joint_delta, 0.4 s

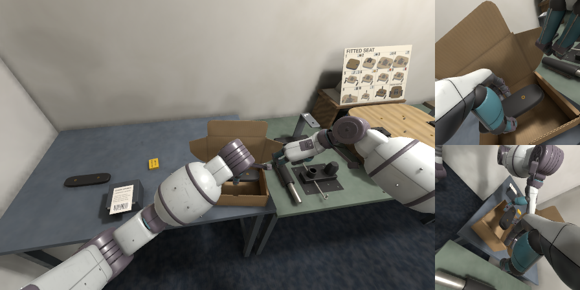R joints 51 54 -43 104 88 -63 -74, 658 -228 173, 37 4 -93, -13 99 -1, 35, tips 21 30 153, 30 85 154, 6 85 154. L joints 42 17 -48 112 3 -96 52, 625 -24 126, 0 2 -100, -100 -6 -1, 51, tips 22 -20 153, 34 -91 155, 9 -91 154. Torso joints 539. Base. Head 5 44. Camera 148 7 741, 72 6 -69, 9 -100 0

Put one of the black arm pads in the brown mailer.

R500500500500500500500501t500500500i500500500 L469510487452478575513485t502476496i498515497m500511497 B500500500
